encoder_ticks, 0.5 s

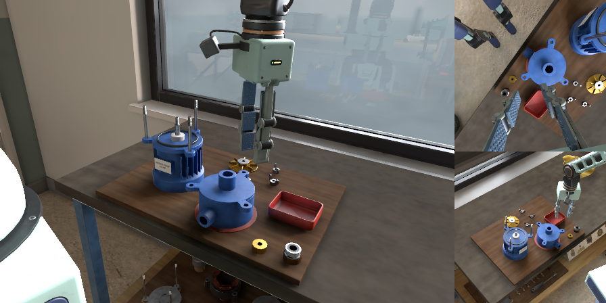R joints 1 25 10 116 -6 39 35, 458 61 195, 1 1 -100, 37 93 1, 46. Torso joints 438. Base. Camera 58 -273 423, 64 64 -42, 72 -69 4
2059,2334,2166,3370,1975,2486,2451,46,438,0,0,2048

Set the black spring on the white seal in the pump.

2169,2443,2108,3393,1975,2353,2366,46,438,0,0,2048
